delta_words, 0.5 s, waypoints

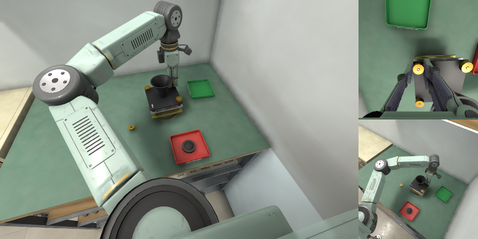R -35 402 535, 0 100 0, 27 0 -96, 24. Base. Head -15 52. Camera 520, 0 79 62, 100 0 0

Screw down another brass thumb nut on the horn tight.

R right 1 cw 64 close 9 B500500500
